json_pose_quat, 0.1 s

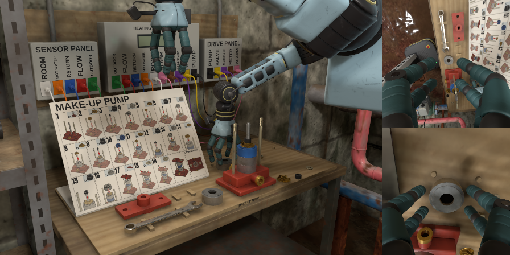R 502 -120 50, 0 0 -100, -11 -99 0, 58, tips 19 -37 131, 19 37 131, -19 37 132, -19 -37 131. L 424 213 382, 0 0 -100, 93 -37 0, 29, tips 19 23 131, 19 -23 131, -19 -23 131, -19 23 131. Base. Camera -110 757 464, 63 -73 -28, -76 -65 0
{"right": {"position": [0.502, -0.120, 0.050], "rotation": [0.000, 0.998, -0.055, -0.001], "gripper": 0.058, "thumb": [0.019, -0.037, 0.131], "index": [0.019, 0.037, 0.131], "middle": [-0.019, 0.037, 0.132], "ring": [-0.019, -0.037, 0.131]}, "left": {"position": [0.424, 0.213, 0.382], "rotation": [0.001, -0.827, -0.562, -0.001], "gripper": 0.029, "thumb": [0.019, 0.023, 0.131], "index": [0.019, -0.023, 0.131], "middle": [-0.019, -0.023, 0.131], "ring": [-0.019, 0.023, 0.131]}, "base": [0.000, 0.000, 0.000]}

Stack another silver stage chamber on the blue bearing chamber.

{"right": {"position": [0.503, -0.119, 0.038], "rotation": [0.000, 0.998, -0.055, 0.000], "thumb": [0.019, -0.038, 0.131], "middle": [-0.019, 0.038, 0.132], "ring": [-0.019, -0.038, 0.132]}, "left": {"middle": [-0.019, -0.022, 0.130], "ring": [-0.019, 0.023, 0.132]}}
